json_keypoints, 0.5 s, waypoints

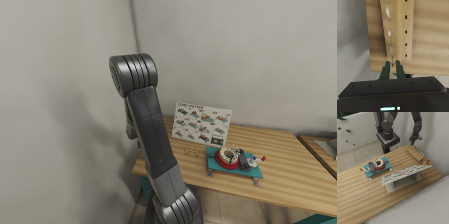R 369 179 913, 0 0 -100, 6 -100 0, 16. Base. Camera -81 10 1562, 82 8 -57, 10 -100 0
{"arm": {"points": [369.0, 178.8, 1033.3, 367.8, 196.6, 913.2, 369.8, 160.5, 913.3]}, "base": [0.0, 0.0, 0.000]}

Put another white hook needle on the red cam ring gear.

{"arm": {"points": [368.7, 178.7, 1021.3, 367.9, 196.6, 901.3, 369.6, 160.5, 901.3]}, "base": [0.0, 0.7, 0.000]}
